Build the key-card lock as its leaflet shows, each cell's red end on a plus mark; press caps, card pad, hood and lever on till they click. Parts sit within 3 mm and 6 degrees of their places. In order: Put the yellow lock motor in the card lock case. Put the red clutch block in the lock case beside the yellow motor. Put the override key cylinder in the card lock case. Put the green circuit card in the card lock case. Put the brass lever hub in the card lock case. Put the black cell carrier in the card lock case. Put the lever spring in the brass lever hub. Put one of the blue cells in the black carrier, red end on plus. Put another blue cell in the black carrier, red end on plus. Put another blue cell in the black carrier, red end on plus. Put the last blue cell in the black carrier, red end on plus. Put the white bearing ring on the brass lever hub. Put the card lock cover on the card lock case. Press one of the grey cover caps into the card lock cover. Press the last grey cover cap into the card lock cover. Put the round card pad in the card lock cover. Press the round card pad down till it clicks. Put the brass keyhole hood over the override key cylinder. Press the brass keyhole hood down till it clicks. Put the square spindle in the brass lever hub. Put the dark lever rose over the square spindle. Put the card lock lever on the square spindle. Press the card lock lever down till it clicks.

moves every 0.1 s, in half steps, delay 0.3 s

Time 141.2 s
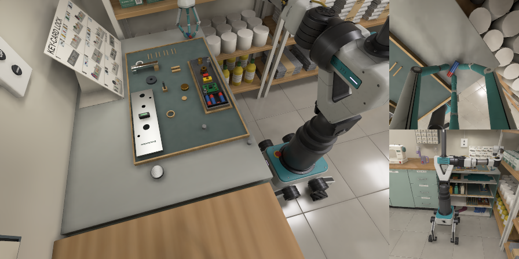C557 R485651496500600500584500554027t500479700i517510699m483510699e572599502

Rt500506499i496497500m504498500
Rt500505500
Rt500504500i496497500m504498500
Rt500499500i501500500m504497500
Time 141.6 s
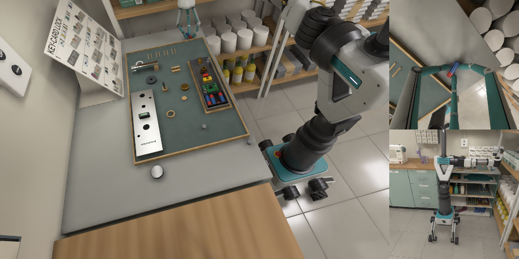C557 R485652496500600500584500554024t500482699i516509699m484509699e572600502

Ri501500500m504497500
Rm504497500
Rt500503499i497498499m501498499
Rt500508498i492495497m505496497
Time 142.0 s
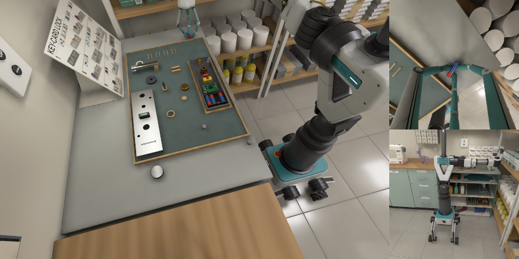C557 R485652496500600500584500554019t500483700i514508700m488508700e572600502

hold
Ri496496498
R503488497t500505498i500497500m502495499
R503480497i497497499m504496499
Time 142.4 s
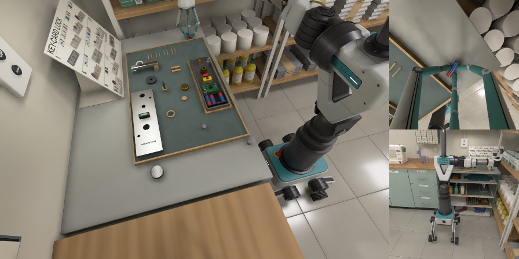C557 R485652496500600500584500554014t500484699i510507698m491507699e572600502

R501470499
R501468499
R503474500
hold
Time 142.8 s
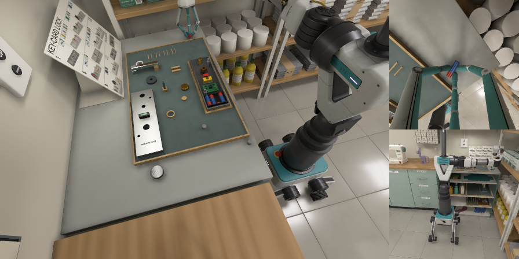C557 R485650496500600500584500554013t500484699i509507698m493507698e572599502

hold
R503496497
hold
hold
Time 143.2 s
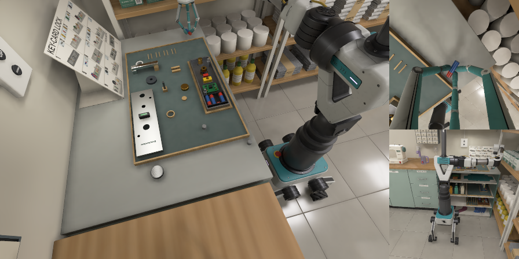C557 R485646496500600500584500554012t500484699i508507698m494507698e571599502

hold
R503478494
R504458487
R511438463500502500500
R518434445500504500500
R517450449501504499500
R511470466
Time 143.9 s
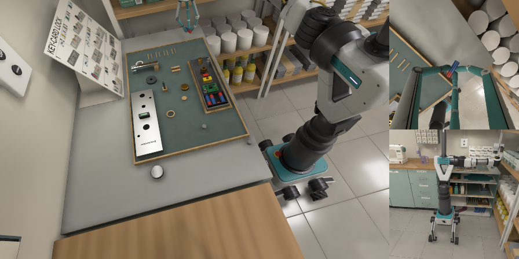C557 R485642495500600500584500554012t500484699i508507698m494507698e570599502

R508488480500502500500
R507494484
R507494487500502500500
R506494486
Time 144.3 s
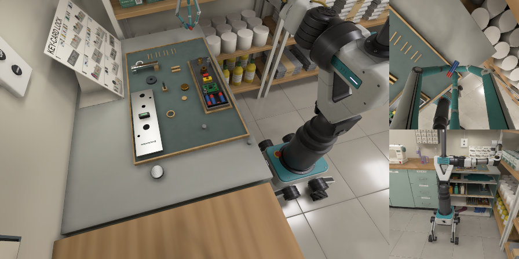C557 R487635487500600501585500552012t500484699i508507698m494507698e568598501

R504494484
R507494484
R507494484
R506494486500502500500
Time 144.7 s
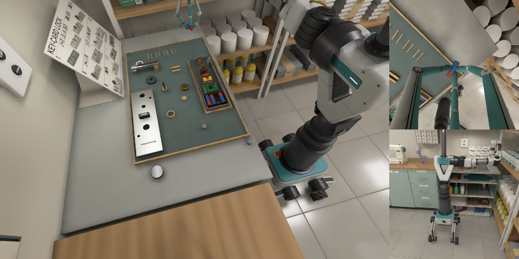C557 R488634485500600501586500551012t500484699i508507698m494507698e568598501

R506494486
R506492486
R506494486
R506494486
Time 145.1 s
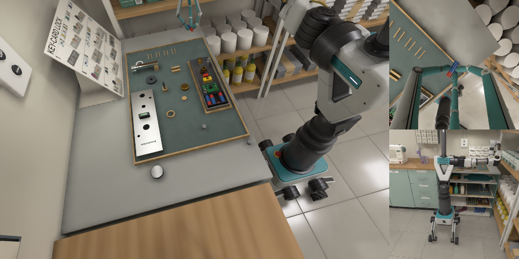C557 R489634482500600501586500551012t500484699i508507698m494507698e568598501

R504494484
R506494483
R507492484500502500500
R508492480
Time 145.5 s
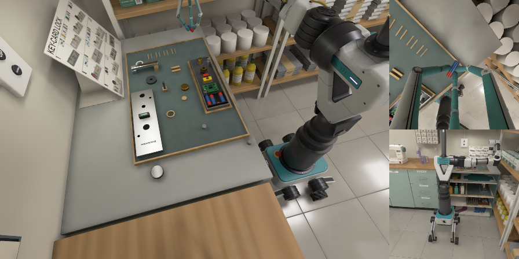C557 R489633480500600501586500551012t500484699i508507698m494507698e568598501

R518492448500504500500
R528492409500508500500e491498497
R534494382501510501500e483494494
R537494374501510501500e477492492
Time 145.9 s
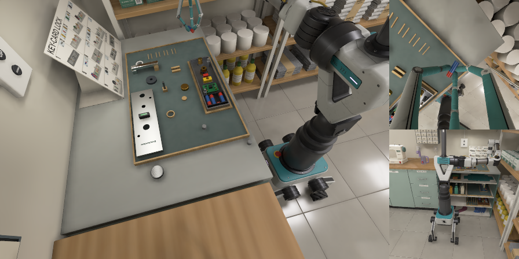C557 R490632477500600501587500550012t500484699i508507698m494507698e567597500

R537496374500508500500
R536498372499508499500
R536498372499510499500
R539498372500510500500
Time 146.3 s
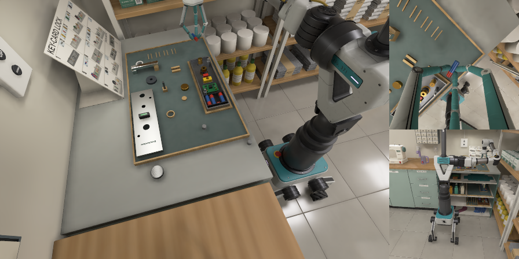C557 R496632457499600502589500545012t500484699i508507698m494507698e565597499

R539496372500510500500
R539496372500510500500e442466465
R536498372499510499500
R537496374500510500500
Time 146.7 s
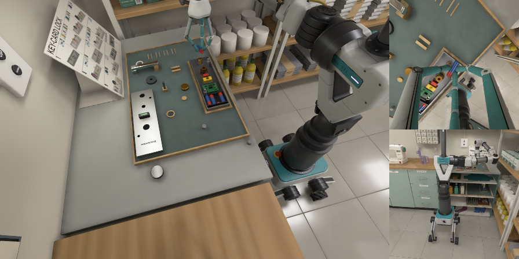C557 R502632434499600503592500539012t500484699i508507698m494507698e556595495

R539498372500510500500
R537500374500510500500
R534504377500508500500
R536510381499508499500
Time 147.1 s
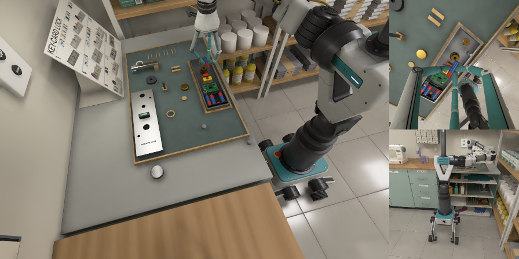C557 R508632412499600503594500534012t500484699i508507698m494507698e543589487

R533524389499508499500
R529536402500508500500e474426446
R522544432e536326466
R514542460499504501500e548346488
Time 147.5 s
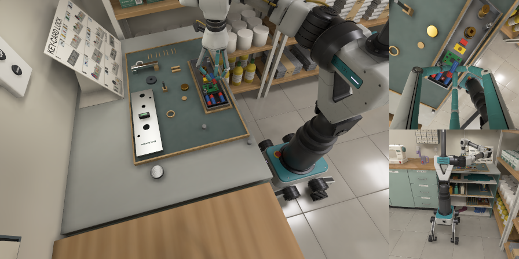C557 R514633390499600504596499529012t500484699i508507698m494507698e528585472

R508528483
R503518497
hold
hold
